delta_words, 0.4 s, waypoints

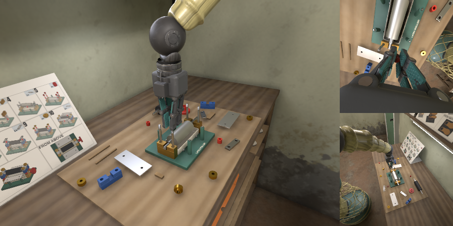R -10 300 497, 0 100 0, 82 0 -57, 11. Base. Camera 464, -3 48 87, 100 5 0

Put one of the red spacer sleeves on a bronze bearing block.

R left 1 down 26 close 11 B500500500
